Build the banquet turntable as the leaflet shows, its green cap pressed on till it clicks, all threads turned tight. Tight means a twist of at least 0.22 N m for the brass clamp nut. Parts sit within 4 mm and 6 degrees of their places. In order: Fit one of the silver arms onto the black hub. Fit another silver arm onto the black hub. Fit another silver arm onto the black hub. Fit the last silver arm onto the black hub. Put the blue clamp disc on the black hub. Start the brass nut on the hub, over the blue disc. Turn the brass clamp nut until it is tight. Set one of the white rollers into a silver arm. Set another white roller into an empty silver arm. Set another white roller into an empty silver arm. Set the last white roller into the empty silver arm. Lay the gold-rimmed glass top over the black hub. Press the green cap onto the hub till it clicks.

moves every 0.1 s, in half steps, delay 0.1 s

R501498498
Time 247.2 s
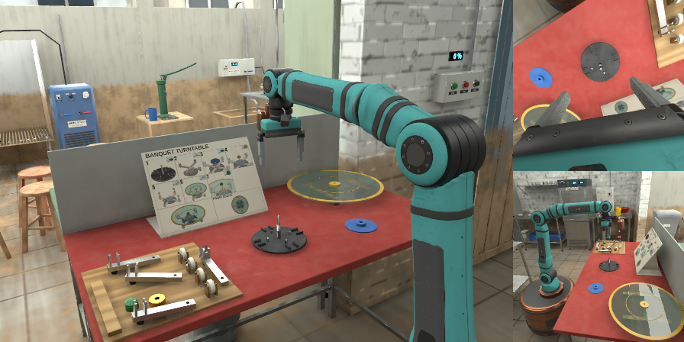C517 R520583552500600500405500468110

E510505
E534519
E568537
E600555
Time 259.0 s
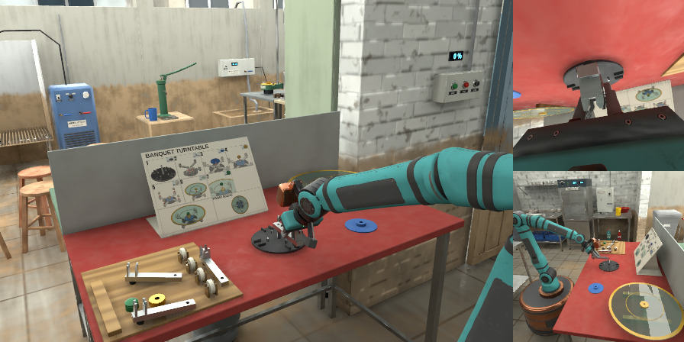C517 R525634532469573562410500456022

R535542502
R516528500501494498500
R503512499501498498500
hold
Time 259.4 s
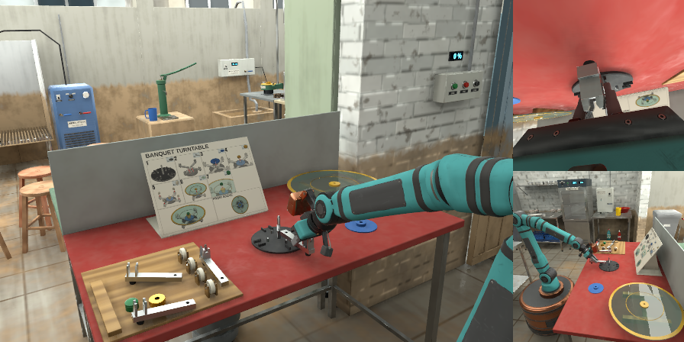C517 R531641533465572560414500449022

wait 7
R499498497
hold
hold
hold
hold
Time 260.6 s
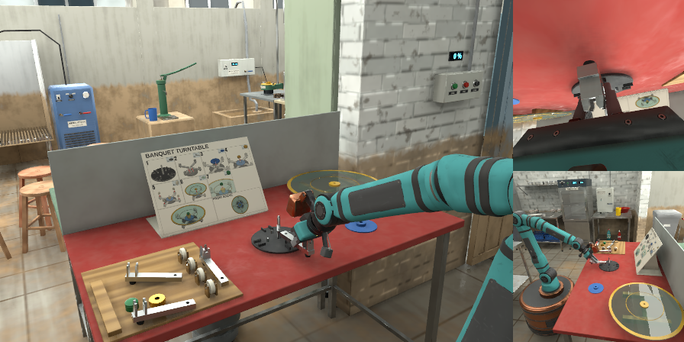C517 R531641533465572560414500449022

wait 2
R501500498
R501504498
R501512498
R501516498
R501520498
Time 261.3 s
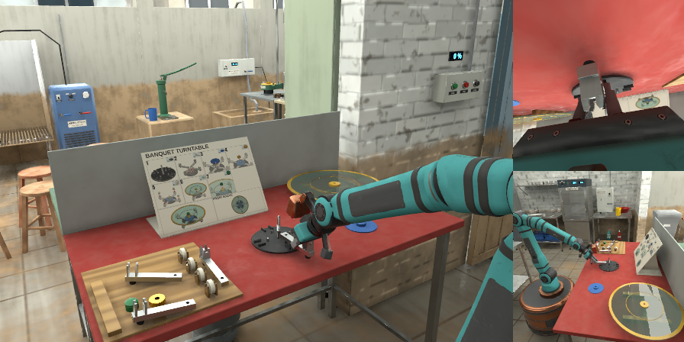C517 R531643533465572560414500449022

R501520498
R501514498
hold
hold
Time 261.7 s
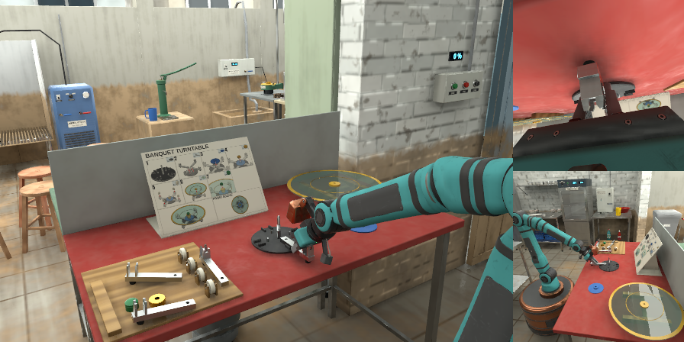C517 R531646533465572560414500449022

hold
R501498498500500500515
hold
hold
hold
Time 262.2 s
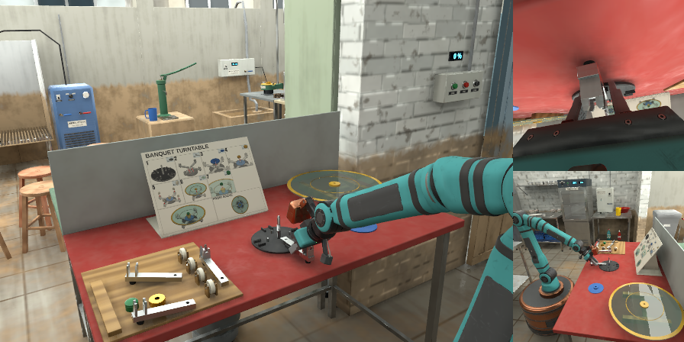C517 R531646533465572560414500449037

R501490498
R501474498
R491450492500496500500
R475430480500488500500
R445428455498474499500
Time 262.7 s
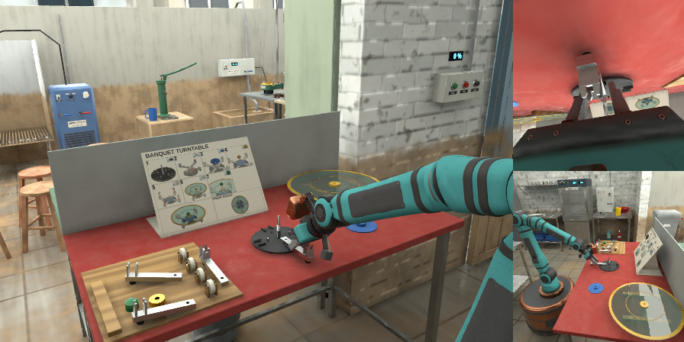C517 R530642533464572559415500448037

R413446429497458498500
R386464408495446497500
R373474396495440496500
R370476393496436496500
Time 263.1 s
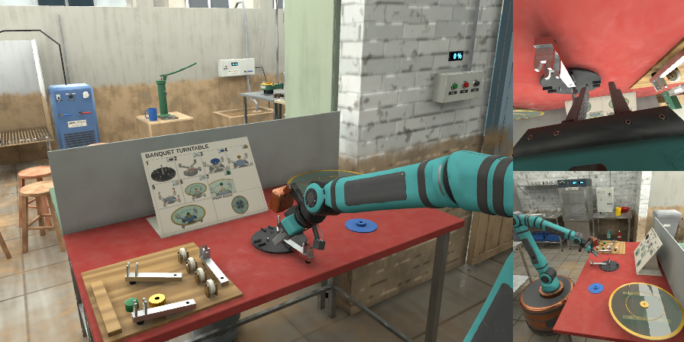C517 R515633521453574548430501429037

R373476391496436498500
R373476393496436498500
R374476392496436498500
R374478390497436495500
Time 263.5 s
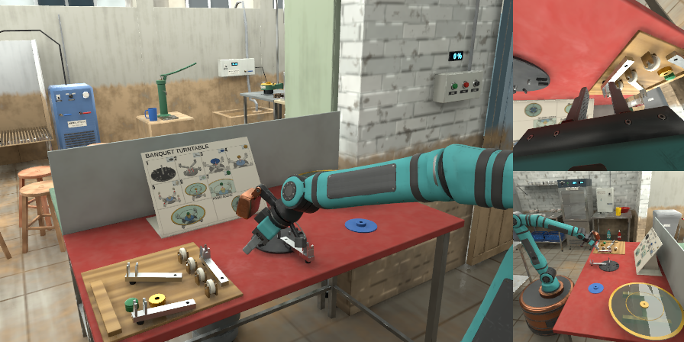C517 R493629502441576526461501408037

R376478390496436495500
R378476390497438495500
R378476391497438496500
R378478391498438496500
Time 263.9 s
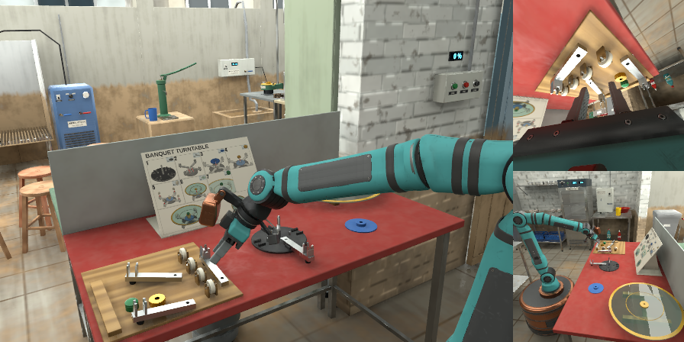C517 R471625484439579502497501400037

R380478392500436496500
R388482399500440496500
R400492410499446496500
R427502432499460498500
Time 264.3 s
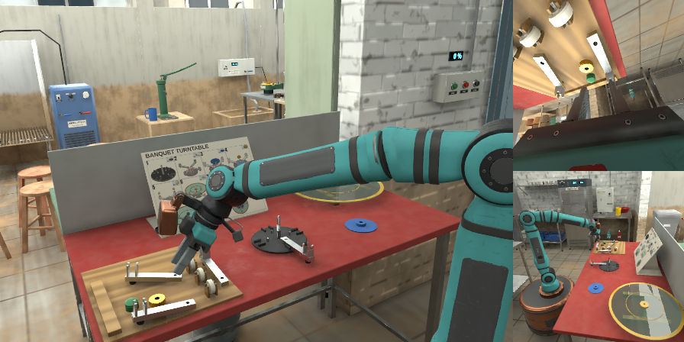C517 R451622466444581481533501406037

R458512460498476499500
R484512482
hold
hold
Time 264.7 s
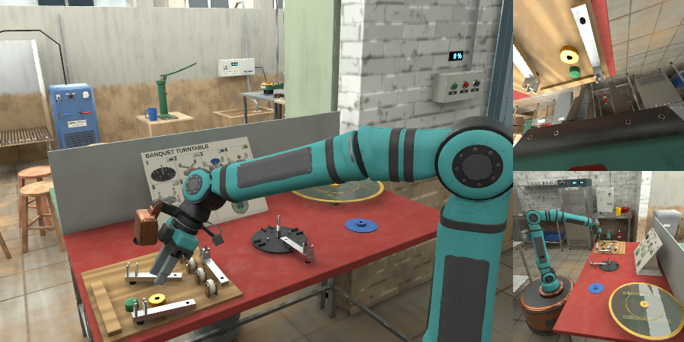C517 R443623459448581473546500411037

hold
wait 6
R504496500
hold
hold
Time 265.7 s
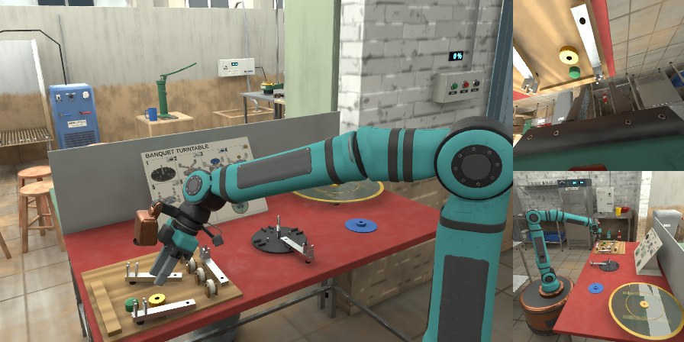C517 R443624459448581473546500411037

hold
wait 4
R503512499
R503530499
R504558500
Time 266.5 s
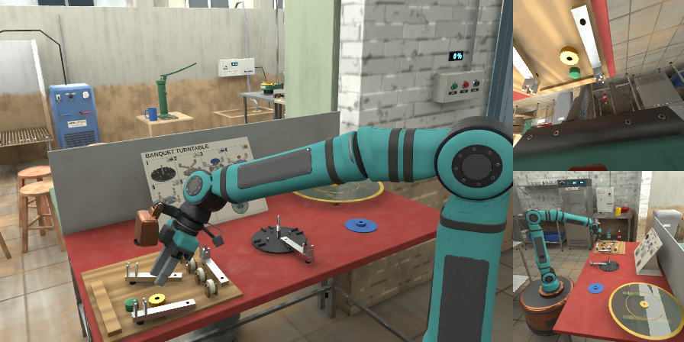C517 R443625459448581473546500411037

R504576500
R504586500
R503582499
R504564497
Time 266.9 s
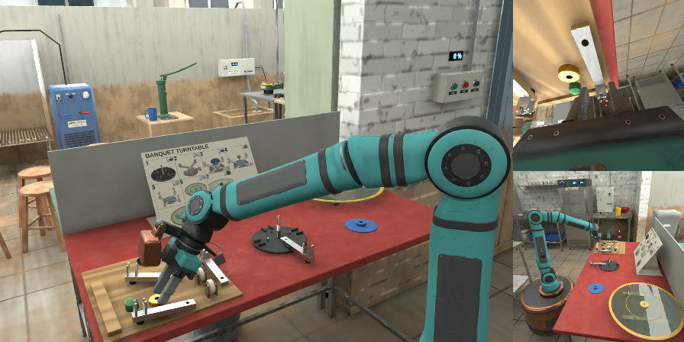C517 R443640459448581473546500411037

R504542497
hold
R503504499
hold
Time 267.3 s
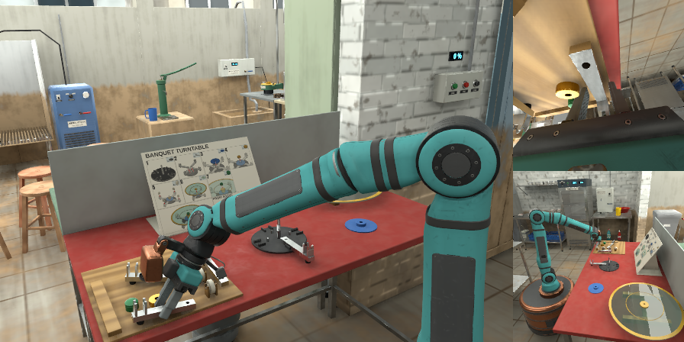C517 R444646459448581473546500411037

R502498501500498500472
hold
hold
hold
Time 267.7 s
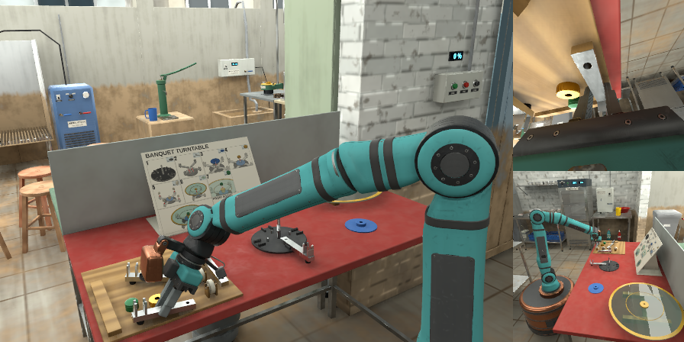C517 R444646459449581472547500412022

R501496498
R501486498
R501472498
R503452499
R503438499
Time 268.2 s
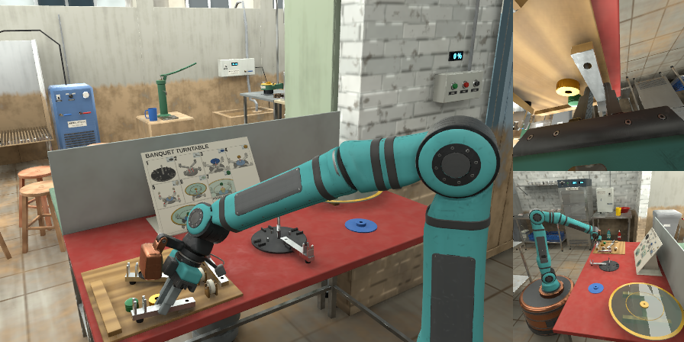C517 R443644459449581472547500412021

R503438499
R503448499
R503470499
R501484498
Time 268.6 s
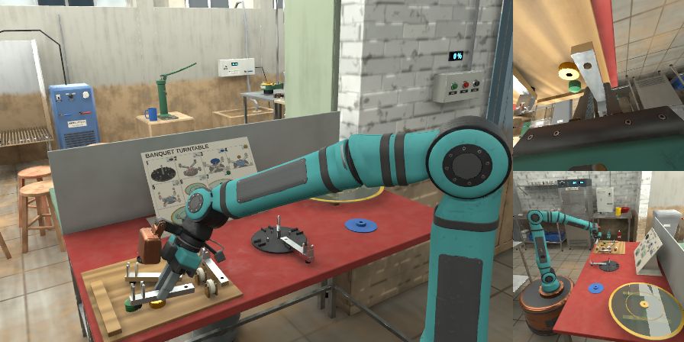C517 R444634459449581473547500412021

hold
hold
hold
R512492511502500501500
R522488527
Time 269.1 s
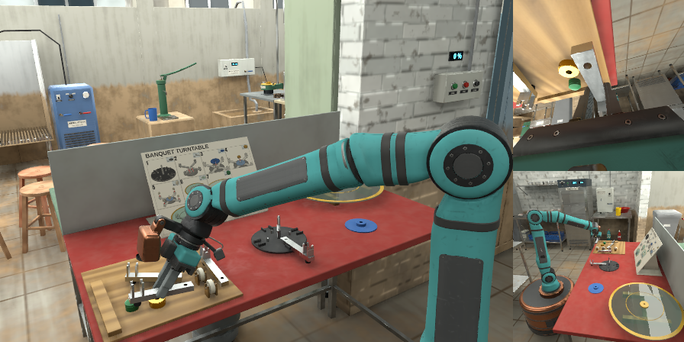C517 R443633459449581472547500412021

R540480557501500498500
R555474584502498496500
R570472607
R577472618503498495500
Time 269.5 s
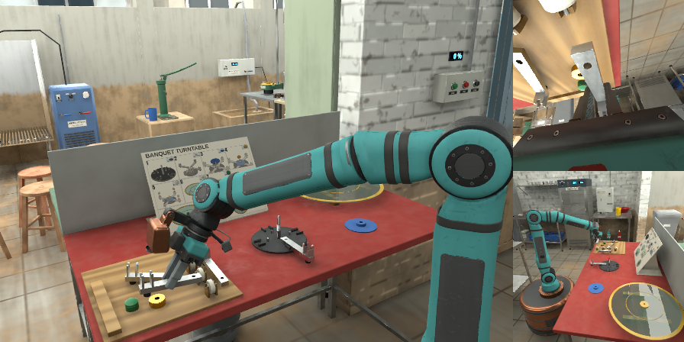C517 R449631468449582473547500412021

R579476623
R580478625503498495500
R581486627503498495500
R581492627503498495500
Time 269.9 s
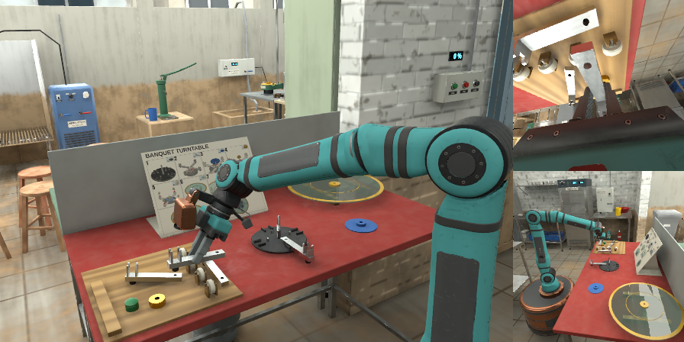C517 R462627489451583473548500412021

R580502627503498495500
R580512627503498495500
R580520626503498495500
R581528624503498495500
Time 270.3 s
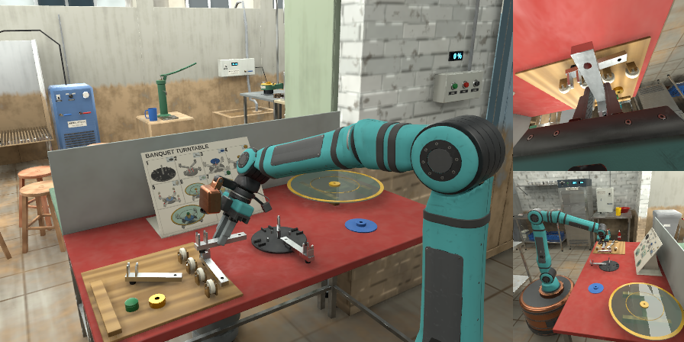C517 R476627511454585473549500413021

R579534624503498495500
R577540619503498495500
R561550594502498497500
R543556565
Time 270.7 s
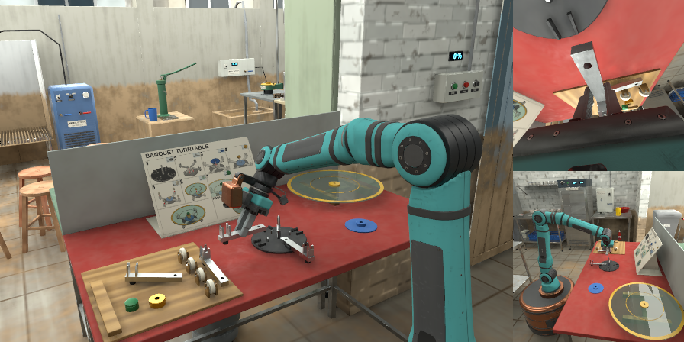C517 R489632533457586474551499414021

R523548532
R511532513
R503514502
hold
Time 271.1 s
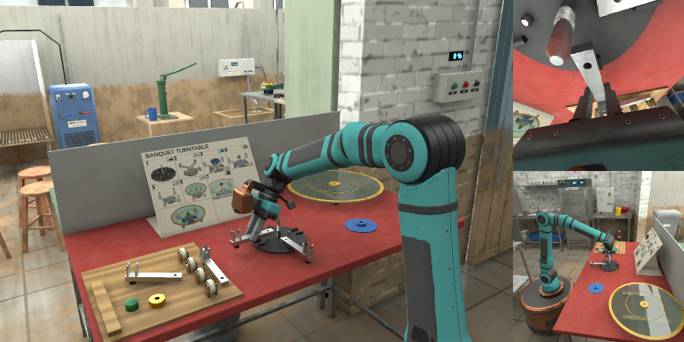C517 R495641541457587474551499414021

hold
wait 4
R502498501
R502502501
R502510501
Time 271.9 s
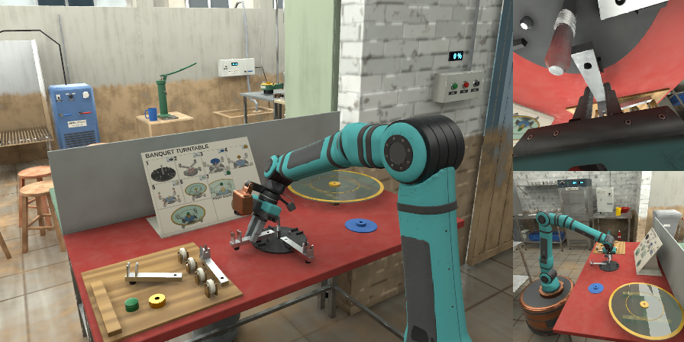C517 R495642541457587474551499414021

R500516500
R501520498
R501518498
R503512499
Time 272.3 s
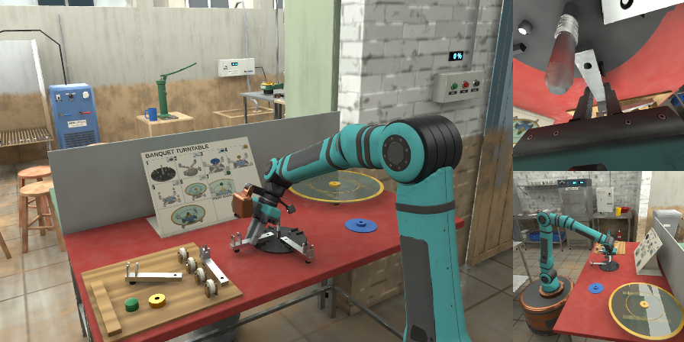C517 R494645542457587474551499414022

R503504499
hold
hold
R501498498501500498516
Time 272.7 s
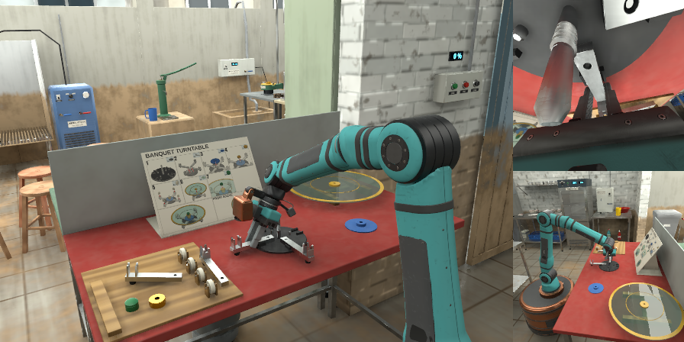C517 R494647542457587474551499414021

hold
hold
hold
R503488499
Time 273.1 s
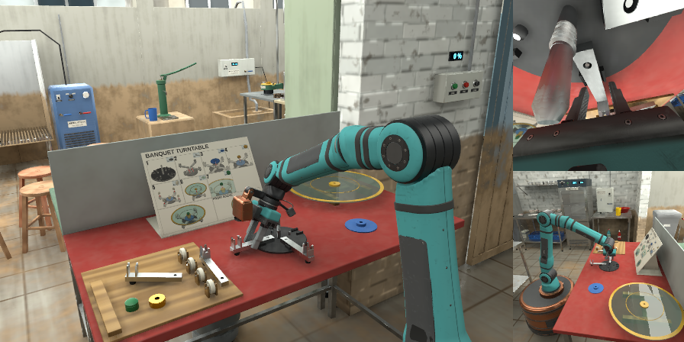C517 R494647541458587474551499414037

R503472499
R494446494
R480422483499504502500
R453414465499508502500
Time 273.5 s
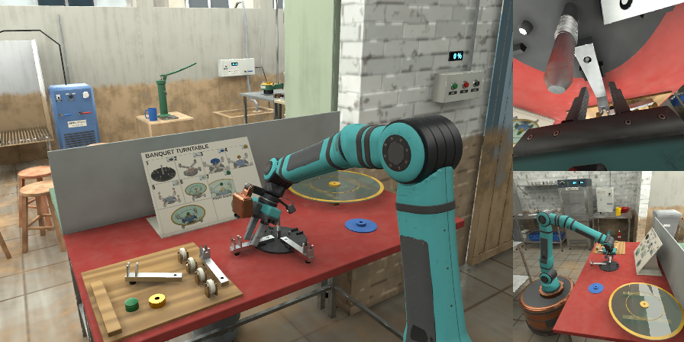C517 R494643542458587474551499414037

R420420443500514504500
R393434425500520504500
R379446416499522506500
R376458413496524507500
